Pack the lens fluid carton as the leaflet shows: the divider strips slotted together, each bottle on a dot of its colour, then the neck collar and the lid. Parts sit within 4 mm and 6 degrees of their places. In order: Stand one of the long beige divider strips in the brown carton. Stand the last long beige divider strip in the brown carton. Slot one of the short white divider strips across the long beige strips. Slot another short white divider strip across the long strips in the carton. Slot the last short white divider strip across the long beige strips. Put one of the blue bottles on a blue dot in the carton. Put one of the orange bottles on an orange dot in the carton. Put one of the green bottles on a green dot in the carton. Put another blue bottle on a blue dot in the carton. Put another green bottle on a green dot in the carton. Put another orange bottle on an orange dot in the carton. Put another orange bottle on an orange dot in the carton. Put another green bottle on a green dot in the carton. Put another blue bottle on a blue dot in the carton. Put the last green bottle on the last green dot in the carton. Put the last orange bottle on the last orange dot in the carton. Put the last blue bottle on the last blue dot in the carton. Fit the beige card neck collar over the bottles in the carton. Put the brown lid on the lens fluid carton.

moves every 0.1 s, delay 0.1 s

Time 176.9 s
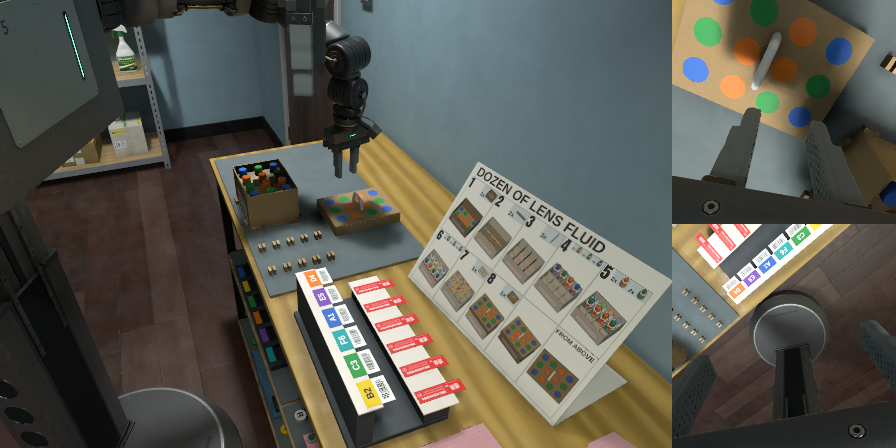C536 R491546388500600500490500400110e426462359 L508651517499600500415499447036e461548543

L517514498501514499500
L507512500500506500500
L501507501500502500500
L500503500
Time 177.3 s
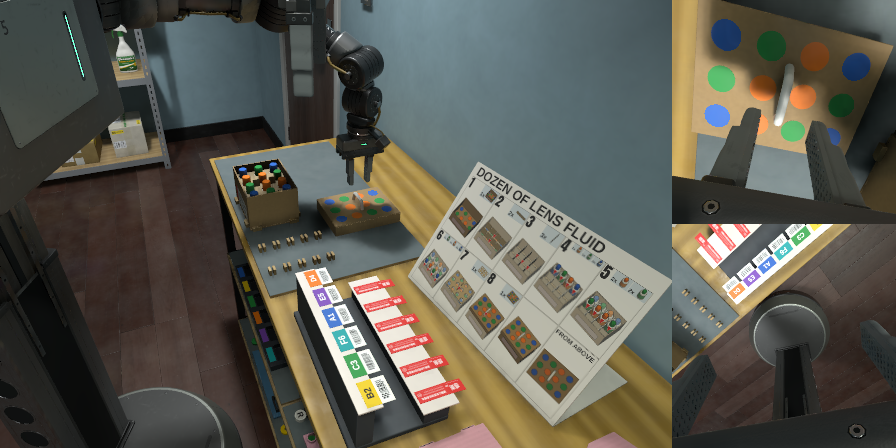C536 R491546388500600500490500400110e426462359 L514656516499600500407499463036e467551534

hold
hold
L500503500500499500488
L500508500
L499517500
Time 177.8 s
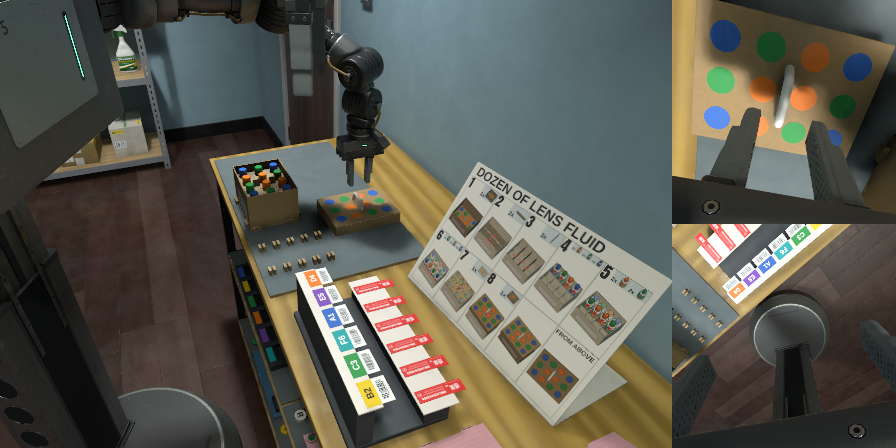C536 R491546388500600500490500400110e426462359 L514657516500600500407500463036e467552534

L499524500
L500527501
L500525500
L500517500
